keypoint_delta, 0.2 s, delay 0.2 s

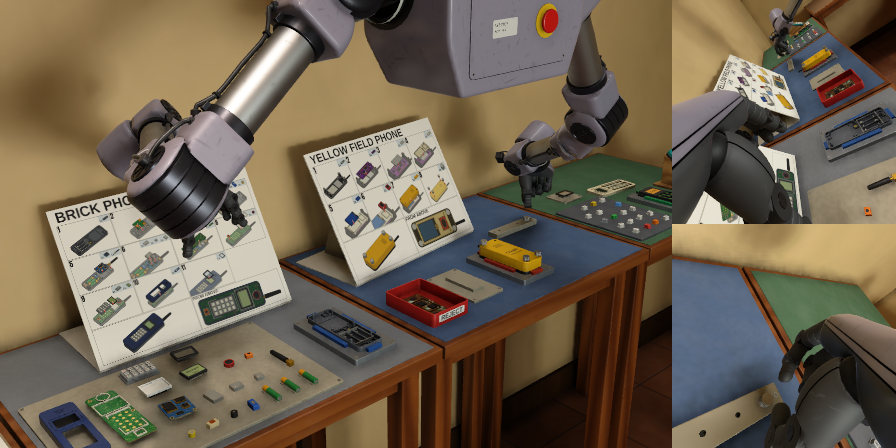R 452 713 1924, 0 100 0, 26 1 97, 10, tips 16 29 109, 22 64 110, 5 43 74, -11 40 66, -27 38 59. L -222 519 1300, 14 98 11, -64 17 -75, 96, tips 15 12 123, 26 -105 124, 5 -106 125, -16 -106 122, -40 -102 103. Base. Camera 767, -1 36 93, 100 3 0

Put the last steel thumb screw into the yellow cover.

R505543508500500496503500505t500500500i500501500m500500500r500500500l500500499 L500500500500500499500500499t500500500m500500500
